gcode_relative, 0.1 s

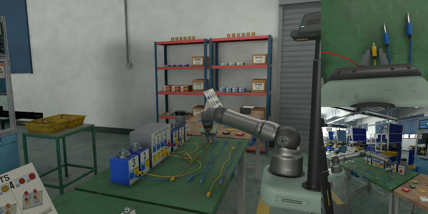R 543 -565 15, -2 -42 -91, -100 5 0, 24. Base. Camera 52 1442 587, 40 -91 -15, -92 -40 -3

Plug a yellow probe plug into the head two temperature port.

G91 G1 X0.0 Y0.0 Z0.0 A0.0 B0.0 C0.0 S0.5
